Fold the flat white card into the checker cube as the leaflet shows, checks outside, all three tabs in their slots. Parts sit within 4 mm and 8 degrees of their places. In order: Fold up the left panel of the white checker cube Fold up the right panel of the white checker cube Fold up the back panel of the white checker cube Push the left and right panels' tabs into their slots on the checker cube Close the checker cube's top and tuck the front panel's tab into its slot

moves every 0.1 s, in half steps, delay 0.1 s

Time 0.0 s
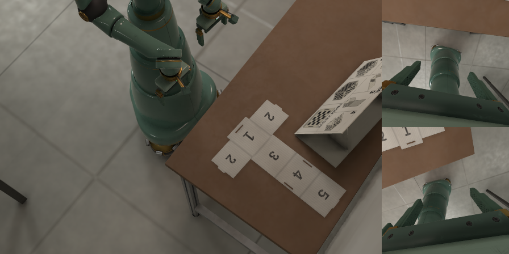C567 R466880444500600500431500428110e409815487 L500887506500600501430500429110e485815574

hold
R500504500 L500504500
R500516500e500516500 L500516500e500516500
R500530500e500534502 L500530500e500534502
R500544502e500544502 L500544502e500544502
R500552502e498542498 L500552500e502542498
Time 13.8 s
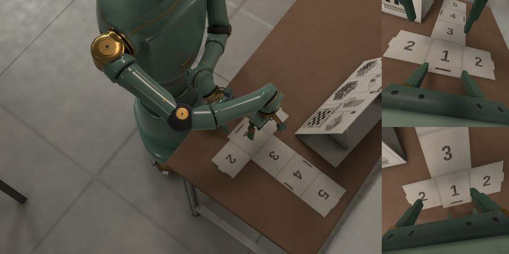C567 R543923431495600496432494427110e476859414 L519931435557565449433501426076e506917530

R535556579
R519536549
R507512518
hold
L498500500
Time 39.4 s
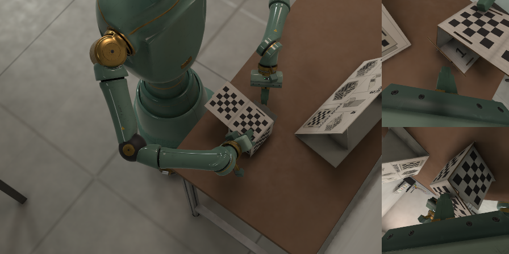C567 R530908417549557567426567497000e432879395 L544923447493577437401500511000e562887553

R500504500500498502500 L465488483500498498500
L466488479
L475494481
R500506500 L486498487
L493500493
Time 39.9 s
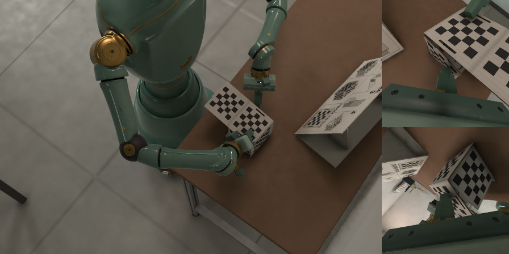C567 R529908417547557567426567496000e433879395 L538921443494577437401501510000e560889547

R500508500 L496500497
L496500497
R500506500
L496500497
L496498497
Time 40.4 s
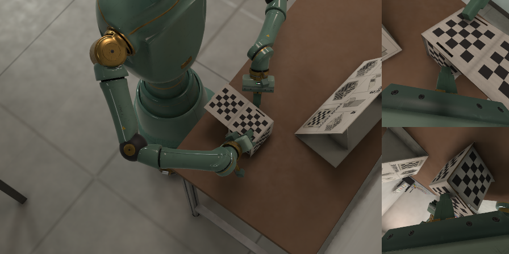C567 R529909417548557567426567496000e433879395 L537921442494577437401501510000e560889546

L495498495
hold
L496500497
L496500497
hold
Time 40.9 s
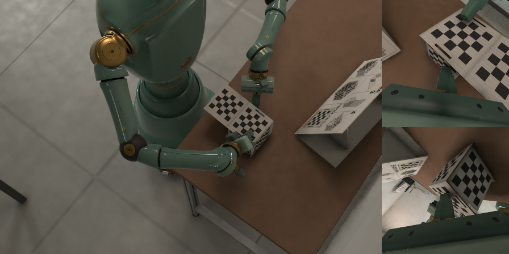C567 R529909416548557567426567496000e433879395 L537921442494577437401501510000e560889545

R500506502
R500508502 L500498502
L505484524
R500508502 L509468549
L494448562502502500500
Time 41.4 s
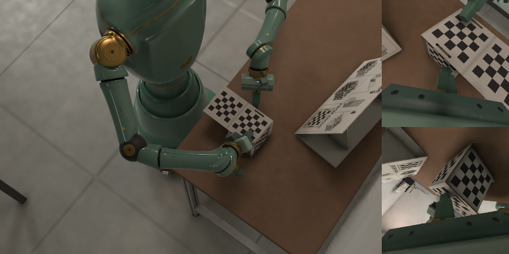C567 R529909416548557567426567496000e433879395 L537918446494577437401501510000e562887549

L472432560506506499500
L459422553508508500500
L458426549508508500500
L471454531
L489482514502502498500
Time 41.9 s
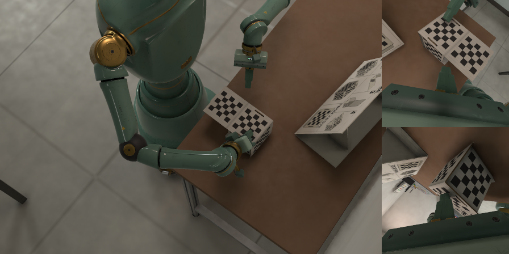C567 R529909417548557567426567496000e433879395 L529901459491580441401500515000e568877552

hold
L500500500
L495500497
R498498502498498502500 L466504485
R502492500500496502500 L436508473502502500500
R524492495 L419510467504504501500
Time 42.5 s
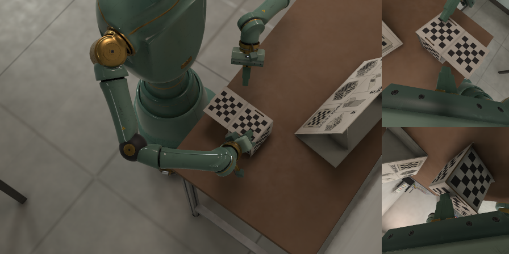C567 R529909417547558567426567495000e433879395 L524901457491580441401500515000e566879545

R543498490500500500500 L417510467
R536506495 L419510467502502498500
R515512499 L421512468502502498500
R500512500 L431520470
R498512500 L444532474
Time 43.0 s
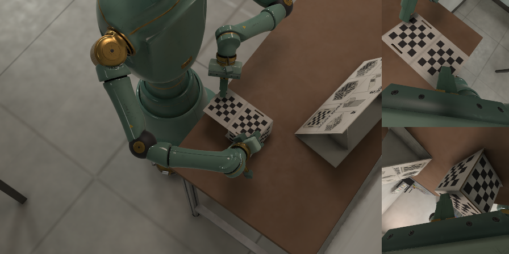C567 R536909416546557568426567495000e441878397 L503905448490582444402501518000e558884524

L469542483498496502500
R498510500 L490550490496492501500
L507554487496486501500
L520552480496484501500
L532548474494482501500
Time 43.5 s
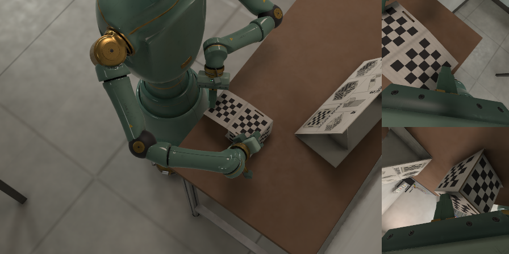C567 R536910416547557568426567495000e440879397 L498917444494581441401500511000e551893524

L538544471494482501500
R498512500 L541544480494482499500
R498514500 L544544486492482498500
R498518500 L542532484492482498500
R498520502 L540518475494482499500
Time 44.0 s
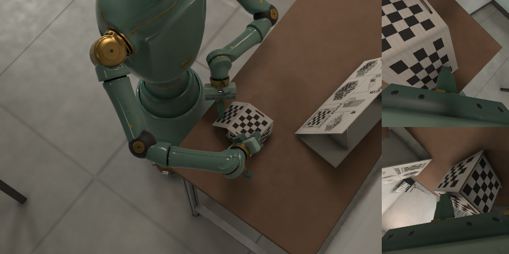C567 R536910416547556568426567495000e440879397 L508928438503577436400500495000e549897530

R496520501 L535506470494484499500
R496520501 L530498473496486499500
L520488484
L514480491498496500500
R495520503 L512472490
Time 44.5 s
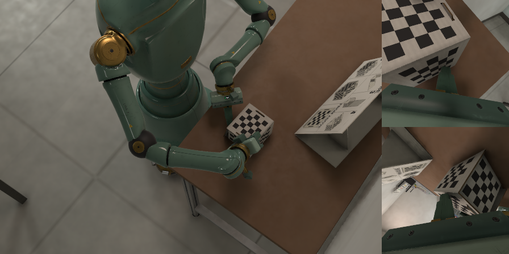C567 R536910415548556568427568496000e440879397 L513929434510576436401500485000e548898528

L512472490e510488490
L510474492
L505482495
L505492495
L503500495
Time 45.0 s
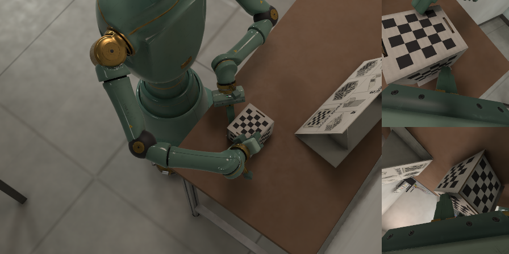C567 R536910415548556568427568496000e440879397 L515924432511575435401500484000e550896527

L503506496
L503510496
L503510496
hold
hold
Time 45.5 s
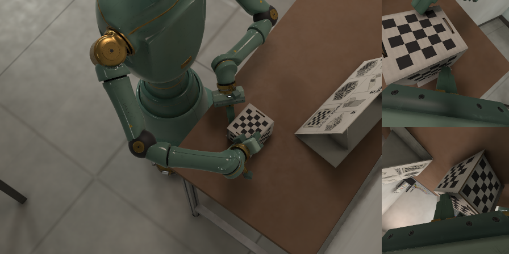C567 R536910415548556568427568495000e440879397 L515925432511575434401500484000e549896527

hold
R495502503 L496504507
R491488506 L488500518
R472486525499500504500 L483492525500500500500
R452488545500502502500 L480482527
R440494555500504500500 L484472527
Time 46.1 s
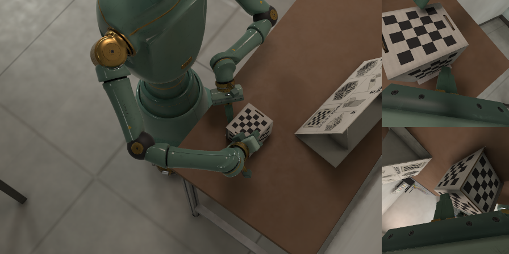C567 R532908418547557567425566495000e434879395 L513925436511575434401500484000e549898529

R443498550 L491466527
R463510531 L495464525
R485520513500500500500 L495462525
R497524504 L495460524e509490498
R500524500 L495462524500500500540
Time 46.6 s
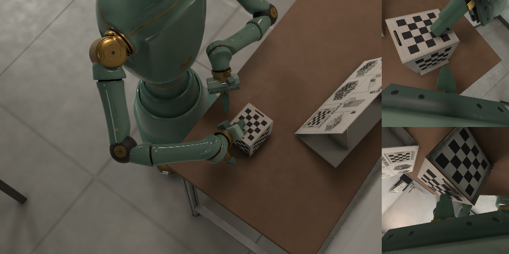C567 R523910427549557566426567497000e424882395 L510915442511575434401500484000e550897530

R500522500 L495462524500500500540
R500516500 L495464524500500500540
R500500500 L497478514500500498540
R500478500 L499492504500500500540
R498444500 L500500498502500500519
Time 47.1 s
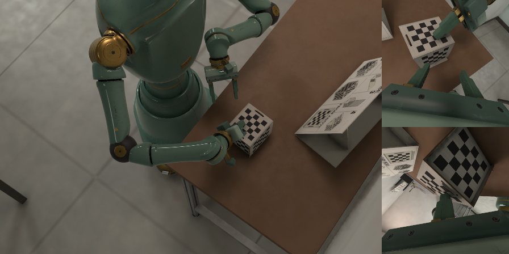C567 R523910427548557566426567497000e424881394 L509907448511574434401501484094e551896530

R493414496
R480406488
R468404477500500500540
R459402471502500500540
R457408473502498500540
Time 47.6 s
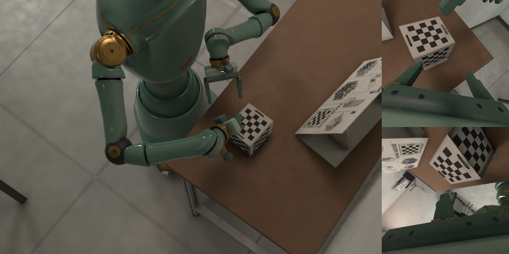C567 R518888423549558566426567496015e420869388 L510907447511575435401500484100e551895529

R471440484500498500540
R489478494500498500540
R500498500500500500530
hold
hold
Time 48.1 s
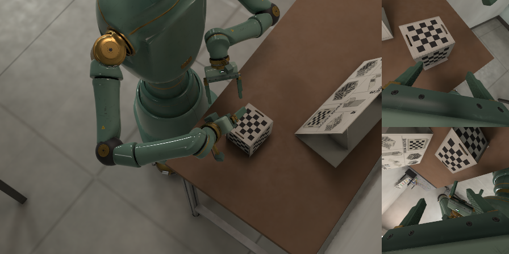C567 R514878420548558566425567496099e417865387 L510907447511575435401501484100e551895529

hold
hold
hold
R500500500
hold
